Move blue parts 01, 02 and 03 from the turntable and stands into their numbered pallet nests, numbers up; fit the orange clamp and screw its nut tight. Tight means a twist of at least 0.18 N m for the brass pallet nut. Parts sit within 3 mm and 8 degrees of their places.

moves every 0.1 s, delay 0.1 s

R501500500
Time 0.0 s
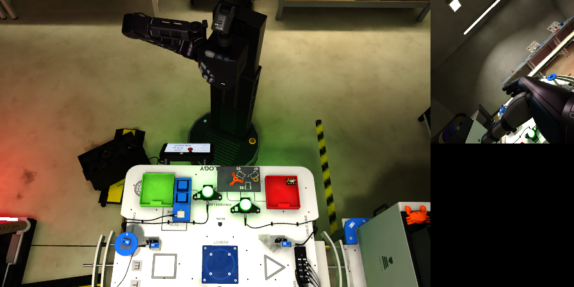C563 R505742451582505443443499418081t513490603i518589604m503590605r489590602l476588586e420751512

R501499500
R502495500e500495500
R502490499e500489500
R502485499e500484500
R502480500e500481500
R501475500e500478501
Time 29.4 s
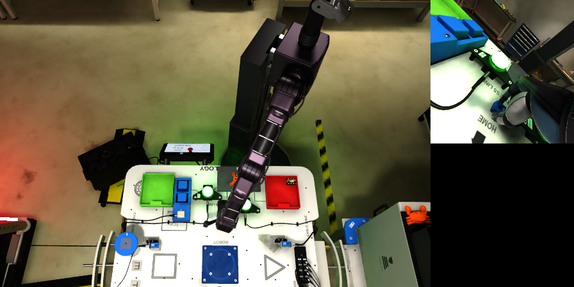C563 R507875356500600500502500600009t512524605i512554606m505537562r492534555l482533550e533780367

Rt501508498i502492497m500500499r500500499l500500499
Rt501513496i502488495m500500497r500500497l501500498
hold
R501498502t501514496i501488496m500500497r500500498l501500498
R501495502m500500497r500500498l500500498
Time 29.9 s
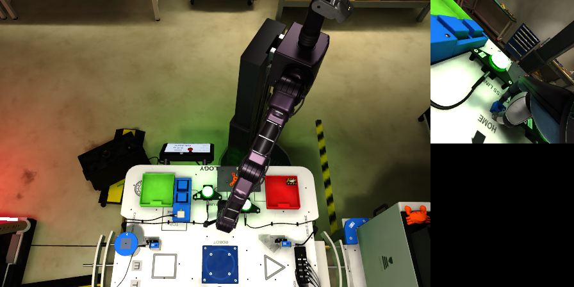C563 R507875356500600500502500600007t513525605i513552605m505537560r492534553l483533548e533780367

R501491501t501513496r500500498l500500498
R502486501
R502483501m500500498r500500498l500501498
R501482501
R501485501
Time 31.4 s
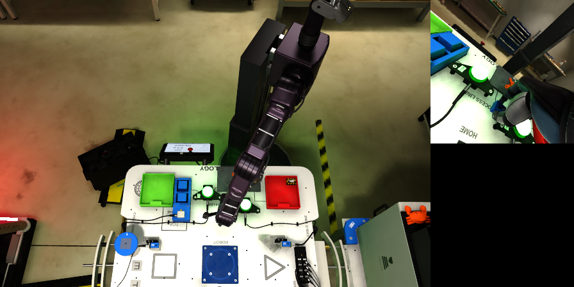C563 R511859360500600500519500598008t513525604i513553605m506538553r491535547l482535543e528757361

R529486530501541499500
R529490530501541499500
R528495530500541499500
R529498530500541499500
R529502530500541499500
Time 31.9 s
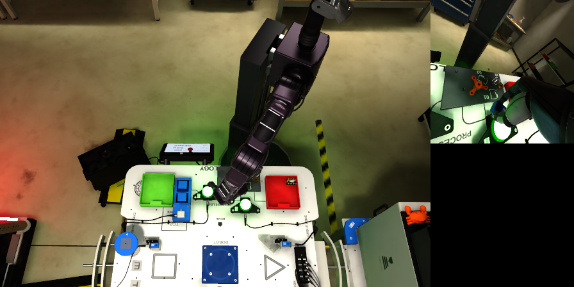C563 R523852372501600500572500569008t513525604i513553605m506538553r491536547l482535543e526745362

R529507530500540499500
R526517527500537500500
R522525523500532500500
R513525514499519500500
R505521506499508500500e506525501
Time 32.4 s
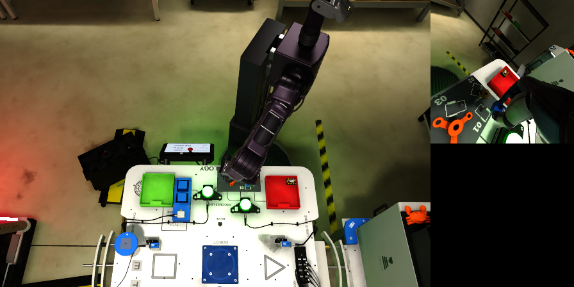C563 R538858387501600499600499503008t513525604i513553605m506538553r491536547l482535543e526753362

R501512501
hold
hold
hold
hold
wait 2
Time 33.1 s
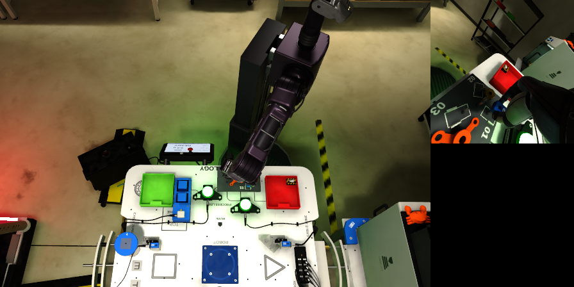C563 R540864388501600498600499496008t513525604i513553605m506538553r491536547l482535543e527760363

R500501500500500501500
hold
R500502501500500501500
R501503501
R501505501
R501505501
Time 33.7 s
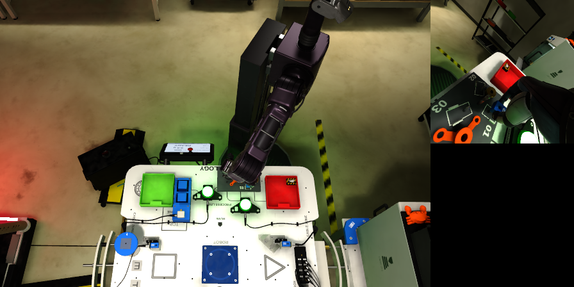C563 R539865388500600498600500496008t513525604i513553605m506538553r491536547l482535543e528761363

R501503501
R501502500
hold
hold
R501499501
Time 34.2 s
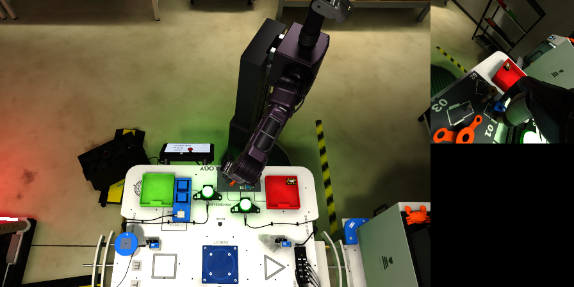C563 R539867388500600498600500496008t513525604i513553605m506538553r491536547l482535543e528763363

hold
hold
hold
R501502501499500500500
R501505501497500500500
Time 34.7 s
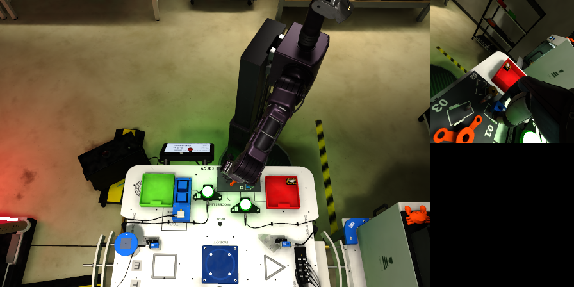C563 R539867388500600498600500496008t513525604i513553605m506538553r491536547l482535543e528763363

R501508502
R501509501
R501508501
R501506501
R501504500500500500500
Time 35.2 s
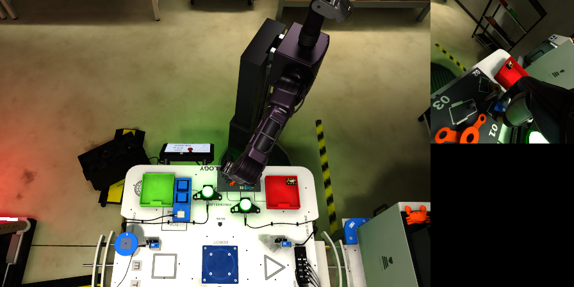C563 R539871388500600496600500496008t513525604i513553605m506538553r491536547l482535543e529767364

hold
R501501501
hold
hold
hold
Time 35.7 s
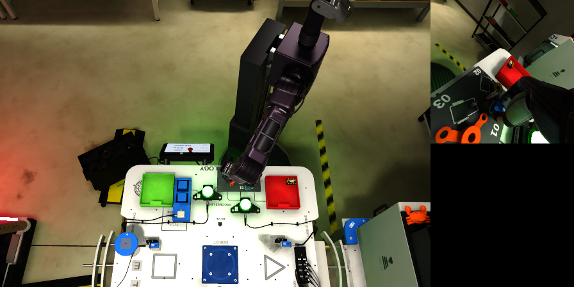C563 R539872388500600496600500496008t513525604i513553605m506538553r491536547l482535543e529768364

Rt501506498i501494498
Rt501500500i500499500
Rt500498500i500502500
Rt500496500i500504500
Rt500494500i500506500m500500502r500500501l500500501
Rt500496500i500505500m500499505r500497503l500498504
Rm500498506r500499505l500499503
Rm500499506r500499503l501498504
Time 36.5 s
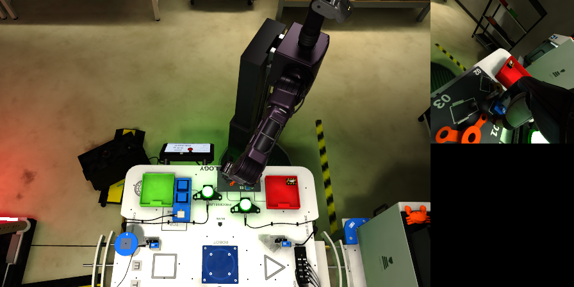C563 R539872388500600496600500496017t513519604i513560606m506537556r491534549l481534545e529768364

R501496501m500500504r500500502l501499503
R501491501i500499500r500500502
R501481500m499500502
R501469498500501500500r500500502l500500501
R500462493501505500500m500500501l500500501
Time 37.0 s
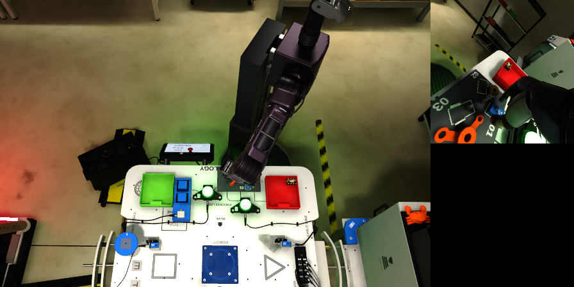C563 R539866388500600496600500496017t513519604i513560606m505536562r491534553l482533549e528764363

R498463484501512500500r500500502
R498472479502514500500
R498484481501510499500
R499493488501505499500
R500498495500502500500
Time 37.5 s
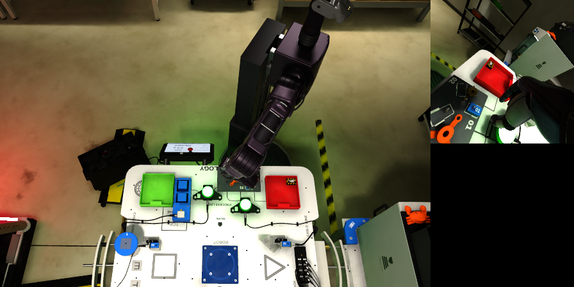C563 R538853380500600498598500480017t513519604i513559606m505537562r491534555l482533550e525748362

hold
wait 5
R501500501
hold
hold
B501501499
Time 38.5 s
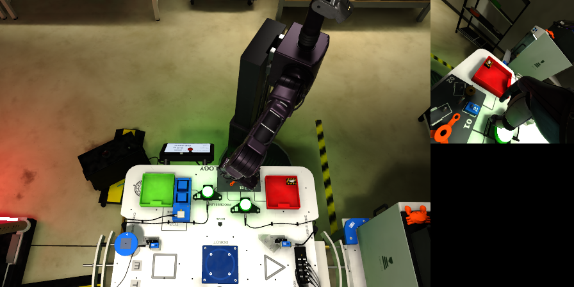C563 R537853380500600498598500479017t513519604i513559606m505537562r491534555l482533550e525747362

B505507492
R502500501 B514518478
B524529463
B532538453
B536543447
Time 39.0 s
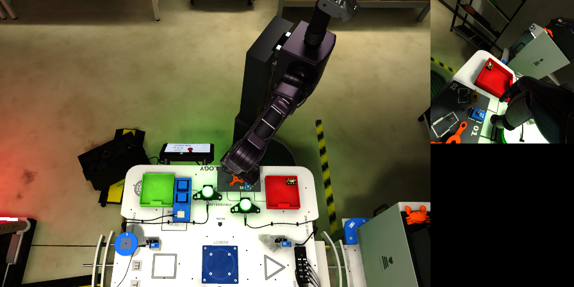C563 R540853386500600498596500472017t513519604i513559606m505537562r491534555l482533550e527747368

B537544445
B533539450
B526531461
B517521474
hold
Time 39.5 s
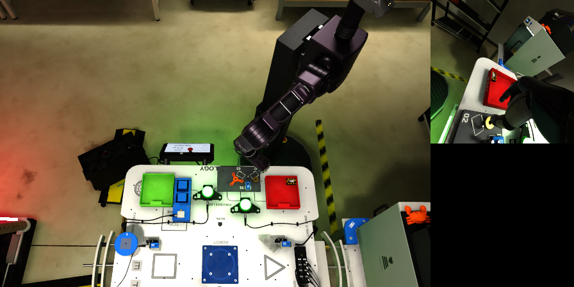C563 R552853400499600498590500456017t513519604i513559606m505537562r491534555l482533550e535747386

hold
hold
hold
hold
hold
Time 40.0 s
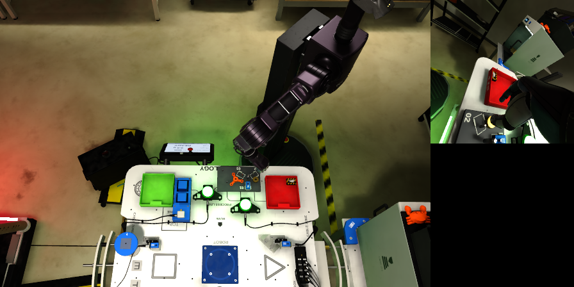C563 R551853401499600498589500455017t513519604i513559606m505537562r491534555l482533550e536747388

hold
hold
Ri500501500
R499502496500503500500t500497500i500504500
R498505491501506500500
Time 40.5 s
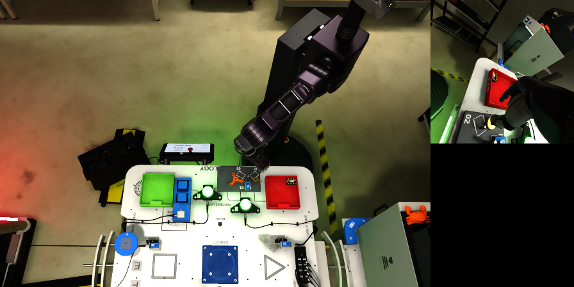C563 R552853401499600498589500455017t513518604i513560606m505537562r491534555l482533550e536747388

R495515483501511500500
R492523479501514500500
R493524483501511499500
R497519491
R500511498
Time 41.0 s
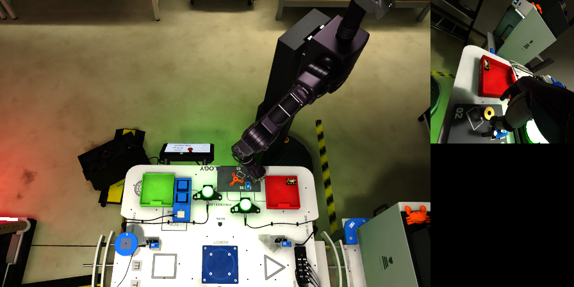C563 R548862394501600500580500440022t512516604i513563606m505537562r491534555l482533550e537754387

hold
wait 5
R501499500
hold
hold
hold
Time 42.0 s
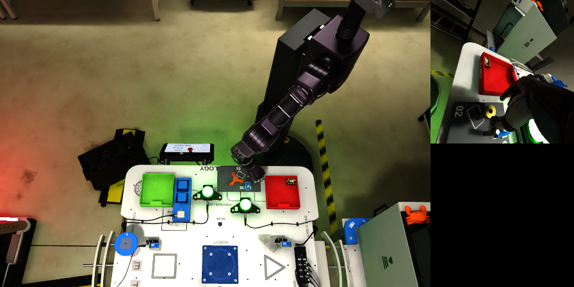C563 R548864393500600500580500440022t512516604i513563606m505537562r491534555l482533550e537757387

R501503500500501501500
R501507500
R502511500
R501514500
R501515501
R501512501
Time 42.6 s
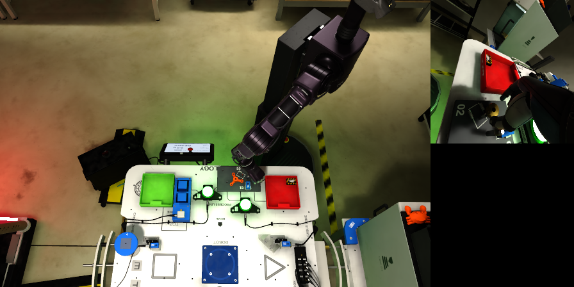C563 R548867393500600500579501439022t512516604i513563606m505537562r491534555l482533550e538761387

R501508500
R502505500
hold
hold
hold
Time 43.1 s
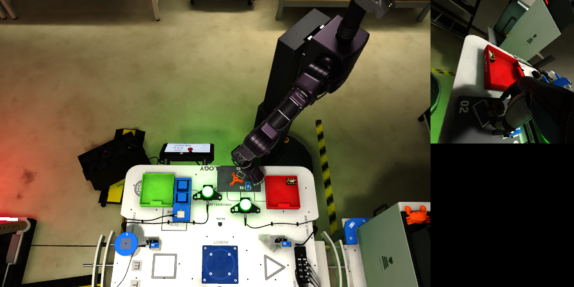C563 R548872393500600500579501439022t512516604i513563606m505537562r491534555l482533550e539765388

Rt500506500i500494500
hold
Ri500494500
Rt500504500i500494500
Rt500503499i500495499
Rt501508498i501491497m500500498r500500499l500500499
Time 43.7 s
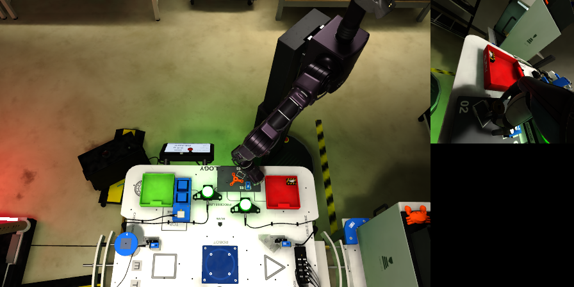C563 R548872393499600500579501439014t512520605i513558606m505537562r491534555l482533550e539765388

Rt501513497i502487496m500500497r500500497l501500498
R501500501t501514496
R501497501t501515496i502487496m500500497r500500498l501500498
R501492501r500500498l501500498
R501483500m500500497r500500498
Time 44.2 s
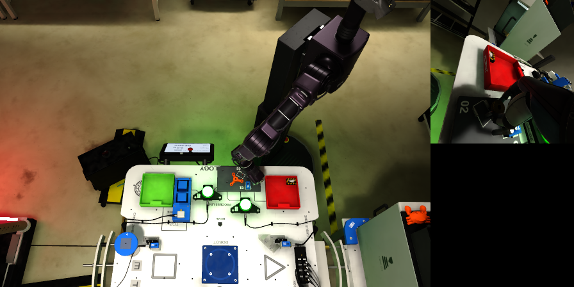C563 R548872393499600500579501439012t513522604i513556605m506537559r492534553l482533548e539765388

R501475500r500500498l500500498
R501473500
R501478500m500500498r500500498l500500498
R501487500
R501494500
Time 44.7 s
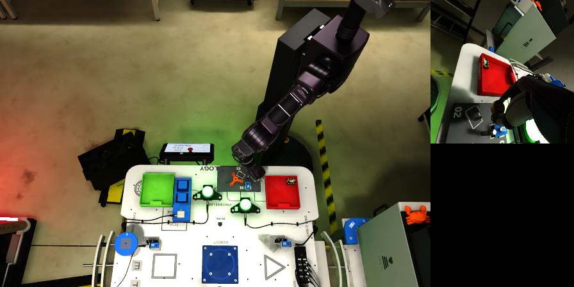C563 R548861393499600500579501439012t513522604i513556605m506537556r492533550l482533545e537755387

Rm500501498r500501499l500501499
hold
hold
R500495499500501500500
R497489494500504500500r500501499l500501499
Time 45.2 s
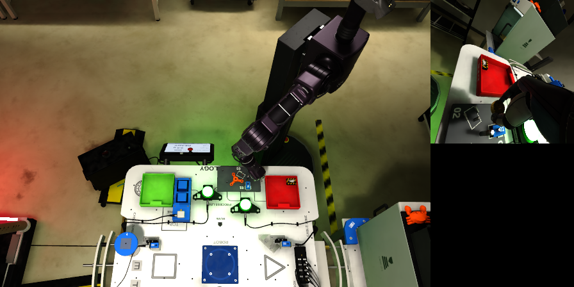C563 R548860393499600500579501439013t513522604i513556605m506538553r492534548l482534543e537753387

R488484484500512500500
R478484475500520500500
R469487472500528500500
R464490475499533501500r499501499
R463495484499536501500
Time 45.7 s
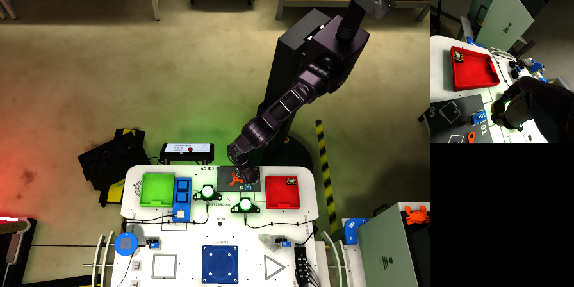C563 R537853383500600501556501417013t513522604i513556605m506538553r492535547l482535543e536747388

R462499493499536501500
R463504504500536501500
R464507513500536501500
R466512524500536501500
R467517533499535501500
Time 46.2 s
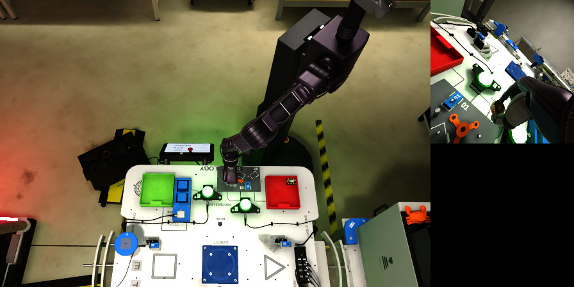C563 R518854384500600501497501400013t513522604i513556605m506538553r491536547l482535542e536749388

R474524534499528501500
R482528530500520501500
R492526519501511501500
R498520508
R501511502
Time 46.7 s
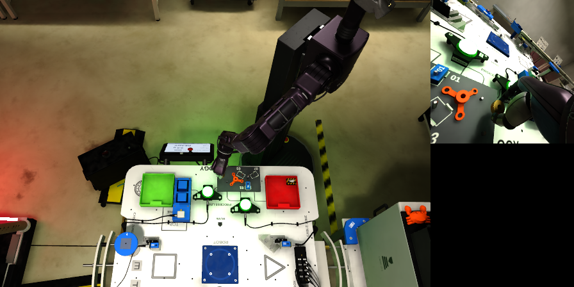C563 R508866397500600501461500408013t513522604i513556605m506538553r491536547l482535542e536766391

R502504501500500501500
hold
hold
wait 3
R501501500
R500504500
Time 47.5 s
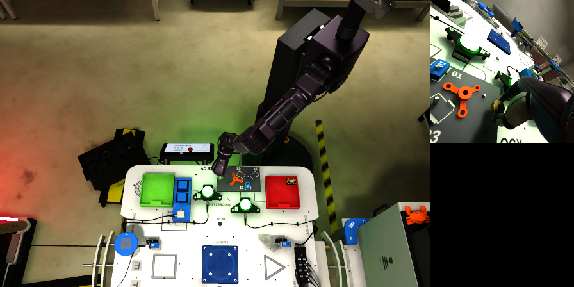C563 R508868397499600501460500408013t513522604i513556605m506538553r491536547l482535542e537769392

R500505500500500499500
R501505500
R502505500
R502504500
R502503500
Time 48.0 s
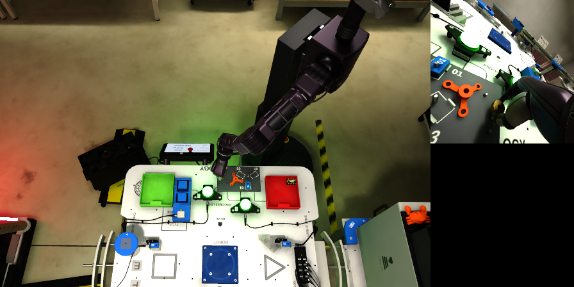C563 R508871397500600501460500408013t513522604i513556605m506538553r491536547l482535542e537771393

R501502500
hold
hold
hold
Rt500507499i501493499
Rt500501500i500499500
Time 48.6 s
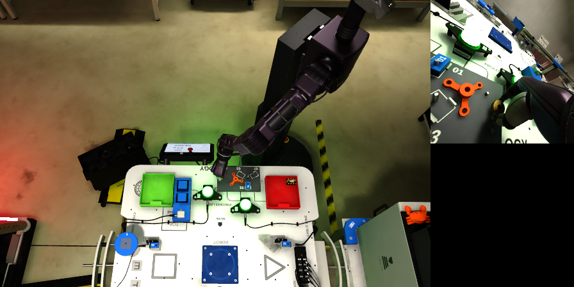C563 R508872397500600501460500408013t513522604i513556605m506538553r491536547l482535542e537772393

Rt500498500i500502500
Rt500496500i500504500
Rt500496500i500504500
Rm500500501r500500501l500500501
Ri500502500m500499504r500500503l500499503
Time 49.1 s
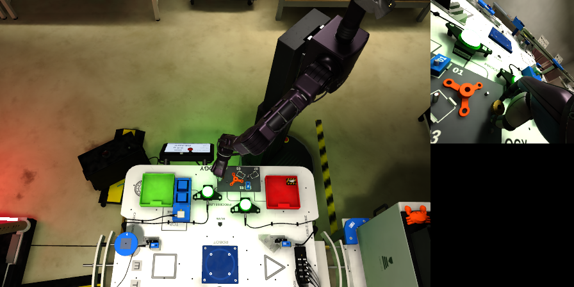C563 R508872397500600501460500408020t512517604i513561606m506538553r491536547l482535542e537772393

Rm500499506r501497504l501497503
Rt500499500m500499506r500499505l500499503
Rm500500505l500500502
R502496500r500500503l500500501
R502490500r500499502l501500501
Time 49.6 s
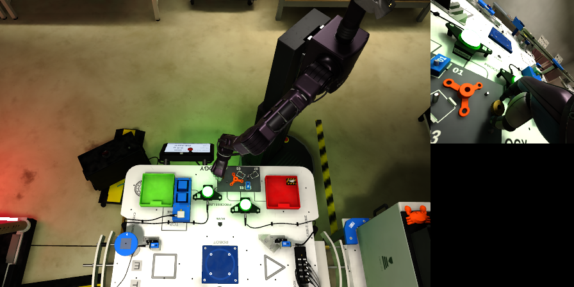C563 R508872397500600501460500408021t512516604i513563606m506536561r491534553l481533547e537772393

R503479498r500500502l501500501
R505465495499500499500l500500501
R513460485499498497500r500500501l500500501
R524464470498495494500l500500501
R533473458497493491500l500500501
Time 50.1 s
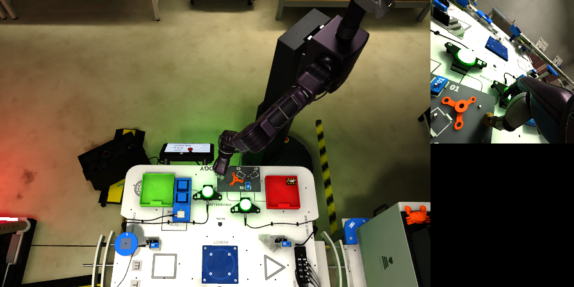C563 R511858393502600499462500408021t512516604i513563606m506537562r491534555l482533548e536760390

R537480453497492490500l500500501
R539486451497492490500
R539489451497492490500l501500501
R539492451497492489500
R540494451498493489500
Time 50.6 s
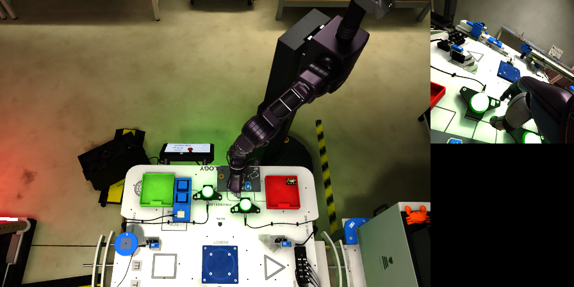C563 R529850368519598495475500403021t512516604i513563606m506537562r491534555l482533550e536743387

R540497451498493490500
R541499450498492490500
R541501451498492489500
R541503452499493489500
R542505454499493490500
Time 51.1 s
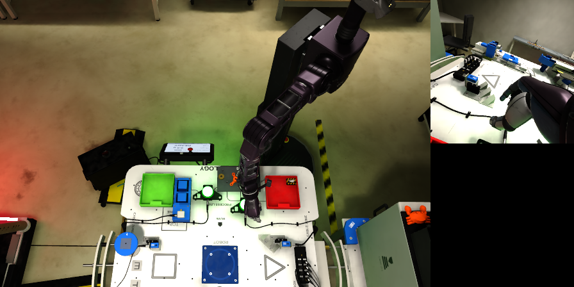C563 R547849345536593495487500401021t512516604i513563606m506537562r492534555l482533550e537745386

R542508455499493491500
R540511459499494492500
R537515466500495493500
R530516476500496495500
R521514487500498497500e520525494
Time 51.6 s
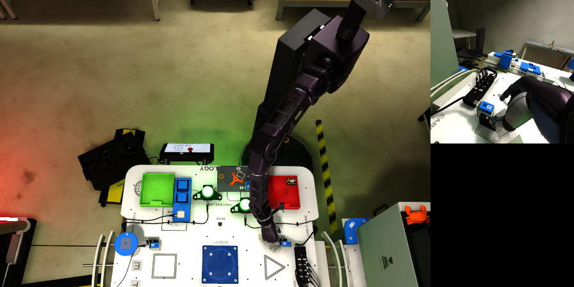C563 R566854322550587500498500400021t512516604i513563606m506537562r492534555l482533550e544761382

R512509496e513514496
R506504500499500499500
hold
hold
hold
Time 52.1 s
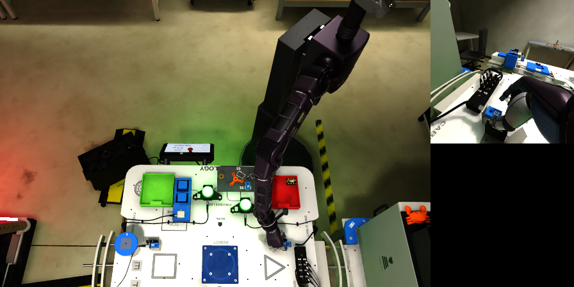C563 R572858318553585500500500400021t512516604i513563606m506537562r492534555l482533550e549768381

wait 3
R501499502
hold
R501499502
hold
hold
R502502501t500503500i500496500
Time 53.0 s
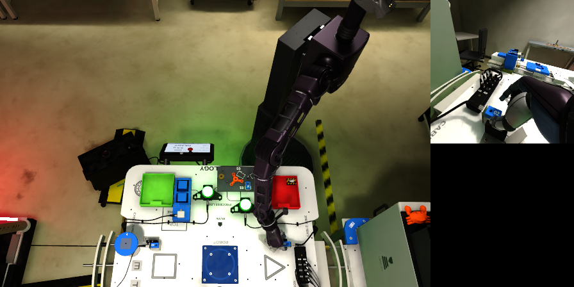C563 R572858319553585500500500400021t512516604i513563606m506537562r492534555l482533550e549768381

R504506501t501508499i501492499m500500499r500500499l500500499
R506510501t500503500i500497500m500500501r500501500l500499500
R508512501i500501500r500500501l500500501
R509511501r500500501l500500501
R508509501
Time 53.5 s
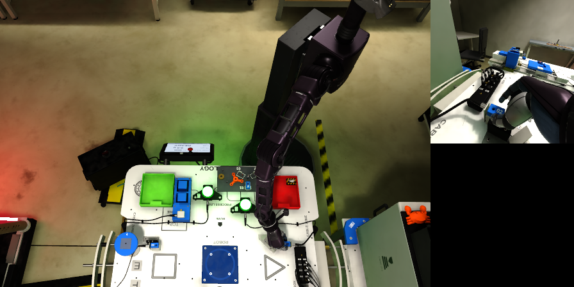C563 R574861318553585500500500400014t513520604i513558605m506537562r492534555l482533550e552772381

R505506501
R504504502
hold
R501500501
hold
